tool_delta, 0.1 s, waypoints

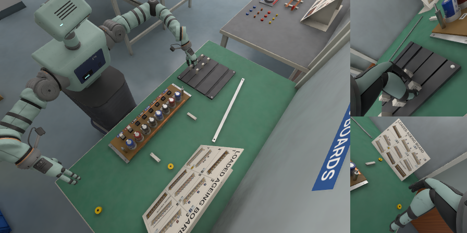R -403 601 98, 0 100 0, 84 0 -55, 81, tips 13 -10 103, 18 89 104, 3 90 105. L 77 788 774, 0 100 0, -76 0 65, 13, tips 12 -21 104, 12 -57 106, 5 -36 62. Base. Camera 832, -3 89 46, 100 3 0

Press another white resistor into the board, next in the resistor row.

R500500500500500500500t500500500i500500500m500500500 L499500502500500498501t500500500i500499500m500500500 B500500500
